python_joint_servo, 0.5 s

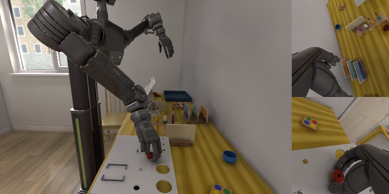R joints 77 74 -125 108 23 -59 121, 409 -438 102, -1 0 -100, 65 -76 -1, 30, tips 13 18 104, 20 60 105, 5 60 105, -8 33 53, -18 33 49. L joints 132 37 -112 128 -84 69 -155, 402 101 440, 6 47 -88, -56 74 36, 81, tips 13 10 103, 18 -89 104, 3 -90 105, -11 -90 102, -24 -88 86. Torso joints 848. Base. Camera 472 -848 406, -19 95 -25, 98 19 0
right.servo_j([1.348, 1.289, -2.190, 1.891, 0.396, -1.034, 2.120])
right.gripper.move(0.030)
right.move_thumb(0.013, 0.018, 0.104)
right.move_index(0.020, 0.060, 0.105)
right.move_middle(0.005, 0.060, 0.105)
right.move_ring(-0.008, 0.033, 0.053)
right.move_little(-0.018, 0.033, 0.049)
left.servo_j([2.304, 0.651, -1.956, 2.233, -1.466, 1.199, -2.703])
left.gripper.move(0.081)
left.move_thumb(0.013, 0.010, 0.103)
left.move_index(0.018, -0.089, 0.104)
left.move_middle(0.003, -0.090, 0.105)
left.move_ring(-0.011, -0.090, 0.102)
left.move_little(-0.024, -0.088, 0.086)
torso.move(0.848)
base.move(0.000, 0.000, 0.000)

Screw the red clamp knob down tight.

right.servo_j([1.395, 1.454, -2.251, 1.781, 0.249, -0.281, 1.366])
right.gripper.move(0.021)
right.move_thumb(0.013, 0.020, 0.105)
right.move_index(0.020, 0.053, 0.105)
right.move_middle(0.005, 0.052, 0.105)
right.move_ring(-0.008, 0.034, 0.056)
right.move_little(-0.018, 0.033, 0.050)
left.servo_j([2.303, 0.652, -1.957, 2.232, -1.467, 1.199, -2.705])
